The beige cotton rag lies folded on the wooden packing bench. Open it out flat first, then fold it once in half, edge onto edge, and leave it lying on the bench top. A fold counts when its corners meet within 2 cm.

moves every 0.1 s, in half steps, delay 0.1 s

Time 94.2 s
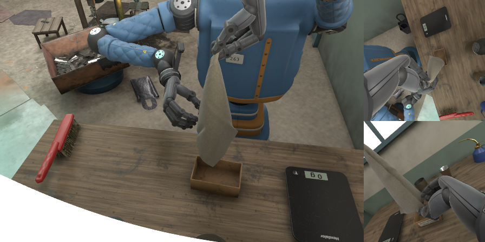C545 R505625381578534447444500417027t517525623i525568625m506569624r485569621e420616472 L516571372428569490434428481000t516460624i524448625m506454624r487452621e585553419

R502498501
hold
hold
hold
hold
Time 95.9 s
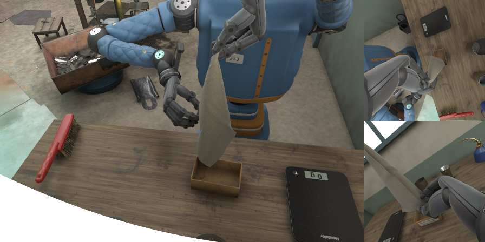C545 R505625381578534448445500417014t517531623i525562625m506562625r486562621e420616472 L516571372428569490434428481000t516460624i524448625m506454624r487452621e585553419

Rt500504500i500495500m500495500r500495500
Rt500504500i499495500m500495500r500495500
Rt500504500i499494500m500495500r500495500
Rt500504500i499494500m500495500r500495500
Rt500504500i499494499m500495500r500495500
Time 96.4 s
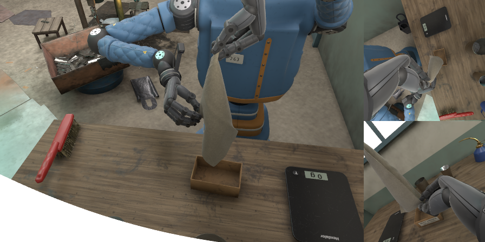C545 R505625380578534448445500417002t517536624i524554625m506554625r487555621e420617472 L516571372428569490434428481000t516460624i524448625m506454624r487452621e585553419

Rt500505500i499494499m500495500r500495500
Rt500507500r500496500
Rt500507498i500494498m500498499
Rt501516494i499490496m500495497
Rt503524491i499486494m500493496
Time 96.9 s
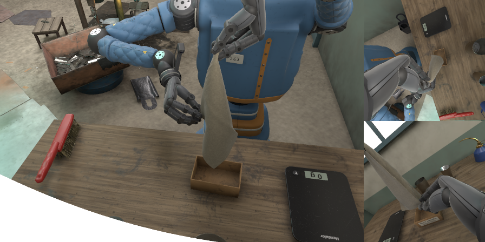C545 R505625380578534448445500417000t516536625i524551625m506549625r487548621e420617472 L516571372428569490434428481000t516460624i524448625m506454624r487452621e585553419

Rt503526490i499486494m500493497
hold
hold
hold
hold
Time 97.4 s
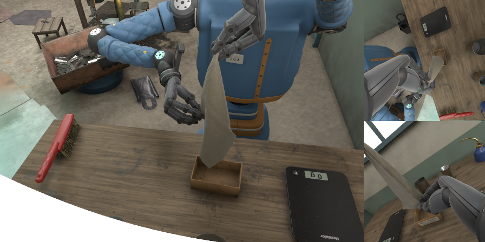C545 R505625380578534448445500417000t515537624i524549624m506544623r487548621e420617472 L516571372428569490434428481000t516460624i524448625m506454624r487452621e585553419

hold
hold
hold
R487490504501496502500
R471482508502492506500
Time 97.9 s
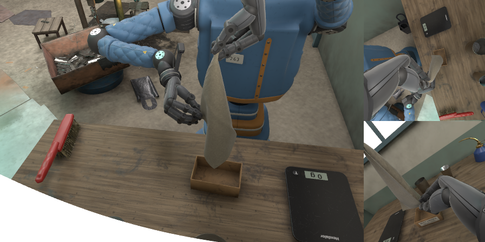C545 R505625380578534448445500417000t515537624i524549624m506544623r487548621e420617472 L516571372428569490434428481000t516460624i524448625m506454624r487452621e585553419

R463478510502490508500 L503498503
R463478508504490505500
R463480508504490505500
R467480509502490506500
R483484505501494502500
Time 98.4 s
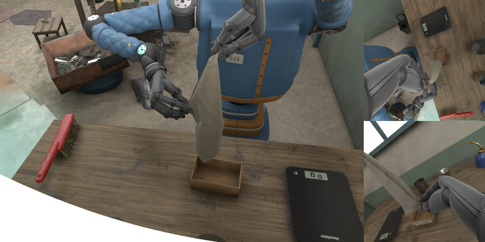C545 R496621383581540456452500412000t515537624i524549624m506544623r487548621e416608482 L516571371428569490434428481000t516460624i524448625m506454624r487452621e584554419

R497492503 L505498505
hold
hold
hold
hold
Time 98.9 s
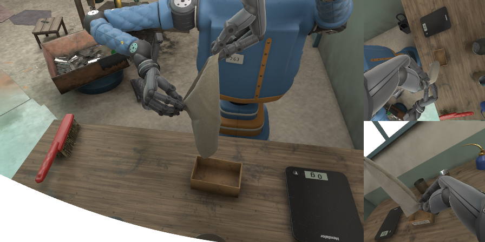C545 R493619383581540459455500411000t515537624i524549624m506544623r487548621e416606485 L516571371428569490434427481000t516460624i524448625m506454624r487452621e584554419

R502498501
hold
hold
hold
hold
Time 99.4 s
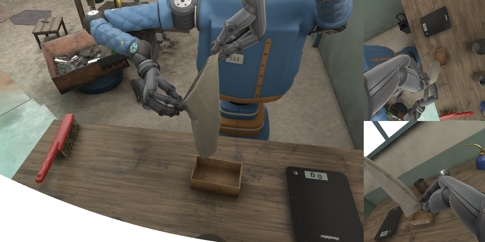C545 R493619383581540458455500411000t515537624i524549624m506544623r487548621e416606485 L516571371428569490434428481000t516460624i524448625m506454624r487452621e584554419

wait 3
R507504502500504500500t505524491
R511510501499508498500t504516495i500495498m500504500r500505500
R513514503497512497500t503502498i501508501m500510501r499506499
R515514502496514495500t502493499i501513500m500521503r499511500
R517514501496514495500t502490499i501515500m500515501r499514501
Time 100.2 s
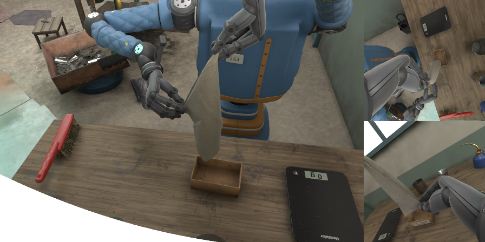C545 R494622383580539454450500413000t515539624i524552625m506548623r487551621e416608484 L516571371428569490434428481000t516460624i524448625m506454624r487452621e584554419

R515514502497512497500t501490500i501511499m500510500r499509500
R511510501497510497500t500495500i500504499r499506500e505512482
R509506502497508497500t500499501i500500499
Ri500499500
hold
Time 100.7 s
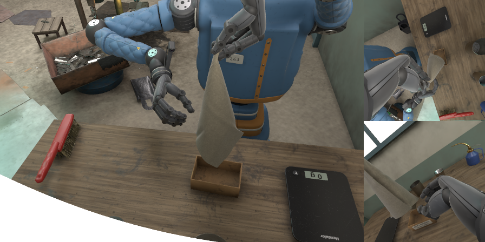C545 R497625383576534444441499419019t517529623i525565624m506564624r486564621e417612479 L516571371428569490434428481000t516460624i524448625m506454624r487452621e584554419

hold
hold
hold
hold
hold
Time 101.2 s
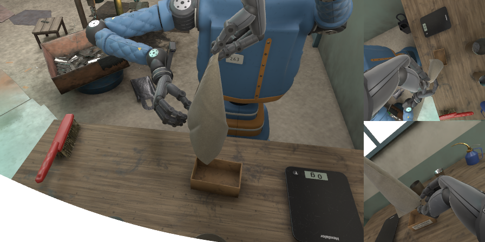C545 R497625383575534444441500420019t517529624i525565624m506564624r486565621e417612479 L516571371428569490434428481000t516460624i524448625m506454624r487452621e584554419

hold
hold
hold
hold
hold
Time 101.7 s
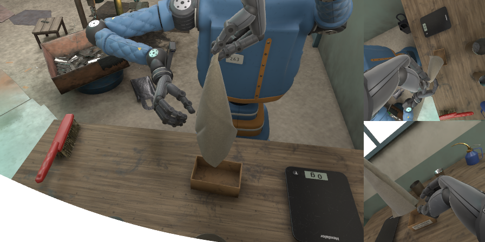C545 R497625383575534444441500420019t517529624i525565624m506564624r486565621e417612479 L516571371428569490434428481000t516460624i524448625m506454624r487452621e584554419

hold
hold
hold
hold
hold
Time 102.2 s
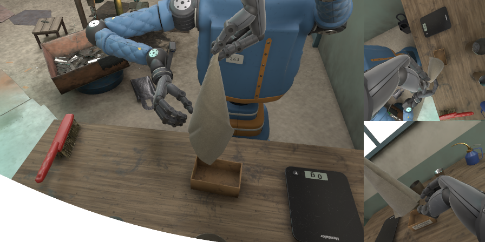C545 R497625383575534444441500420019t517529624i525565624m506564624r486565621e417612479 L516571371428569490434428481000t516460624i524448625m506454624r487452621e584554419

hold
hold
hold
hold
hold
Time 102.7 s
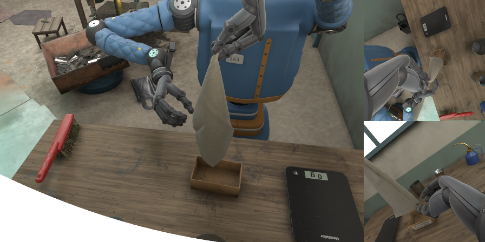C545 R497625383575534444441500420019t517529624i525565624m506564624r486565621e417612479 L516571371428569490434428481000t516460624i524448625m506454624r487452621e584554419

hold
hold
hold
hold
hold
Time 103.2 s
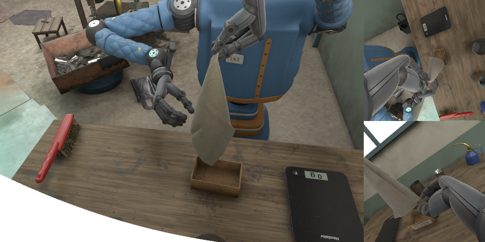C545 R497625383575534444441500420019t517529624i525565624m506564624r486565621e417612479 L516571371428569490434428481000t516460624i524448625m506454624r487452621e584554419

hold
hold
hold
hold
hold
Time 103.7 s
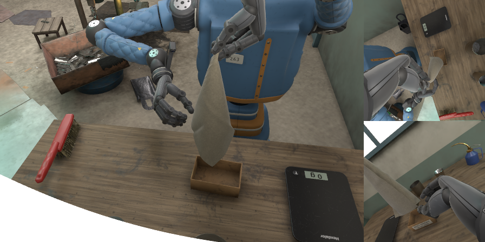C545 R497625383575534444441500420019t517529624i525565624m506564624r486565621e417612479 L516571371428569490434428481000t516460624i524448625m506454624r487452621e584554419

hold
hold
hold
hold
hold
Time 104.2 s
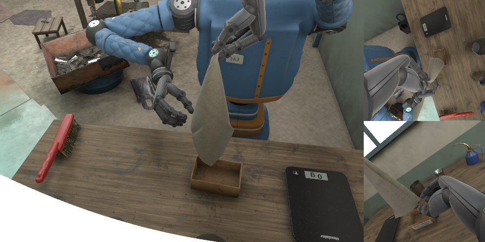C545 R497625383575534444441500420019t517529624i525565624m506564624r486565621e417612479 L516571371428569490434428481000t516460624i524448625m506454624r487452621e584554419

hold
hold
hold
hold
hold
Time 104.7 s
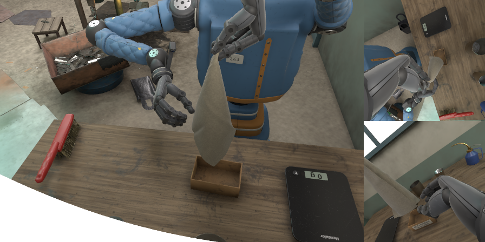C545 R497625383575534444441500420019t517529624i525565624m506564624r486565621e417612479 L516571371428569490434428481000t516460624i524448625m506454624r487452621e584554419

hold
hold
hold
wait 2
R509494504
R516492504500498500500
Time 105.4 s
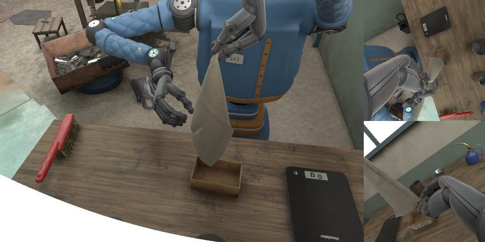C545 R497625383575534444441500420019t517529624i525565624m506564624r486565621e417612479 L516571371428569490434428481000t516460624i524448625m506454624r487452621e584554419

R520490505502494499500
R518490505502494499500
R517494508499492498500
R516496512497488497500
R512498513497488497500
